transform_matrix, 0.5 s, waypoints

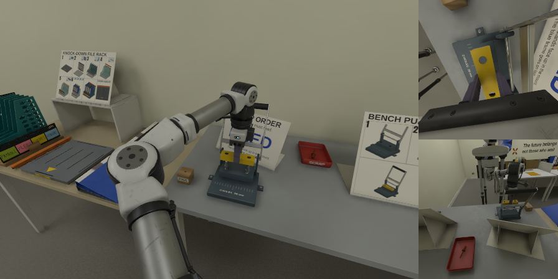R 774 193 127, -1 0 -100, 99 16 -1, 33. Camera 251 41 514, 77 39 -51, 45 -89 0
matrix: -0.157 0.988 -0.008 0.774 0.988 0.157 -0.002 0.193 -0.001 -0.008 -1.000 0.127; gripper: 0.033

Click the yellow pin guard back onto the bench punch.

matrix: -0.157 0.988 0.000 0.781 0.988 0.157 0.001 0.194 0.001 0.000 -1.000 0.117; gripper: 0.000
